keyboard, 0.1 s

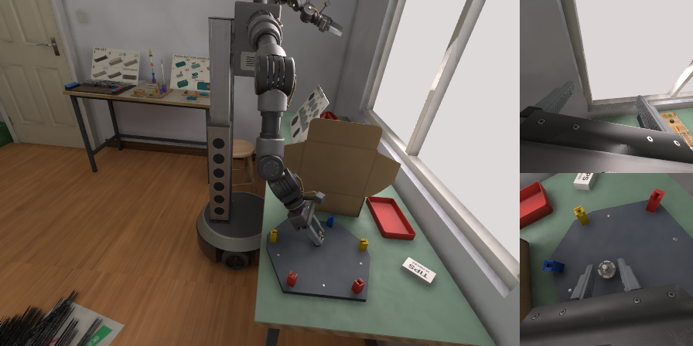R 228 584 600, 61 76 -21, -32 0 -95, 41. L 460 56 1690, 92 34 -18, -26 21 -94, 110. Base. Camera 1395, 4 52 85, 100 -7 0

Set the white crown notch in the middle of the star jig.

R> r1
